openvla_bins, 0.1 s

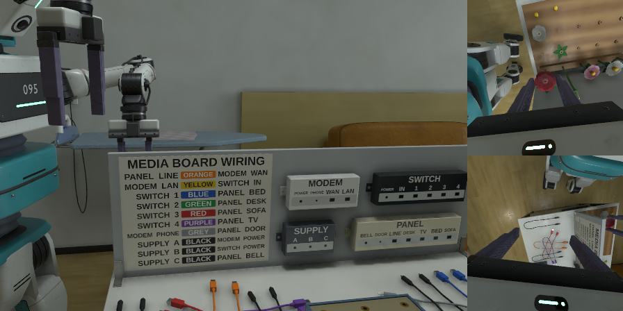R -270 -75 667, -2 97 23, 13 -22 97, 128. L -264 69 1037, 1 100 9, 99 -3 16, 54. Base. Camera 538, 2 -97 -23

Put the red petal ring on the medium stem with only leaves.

128 128 128 128 128 128 255 122 129 116 128 128 128 106 128 128 128
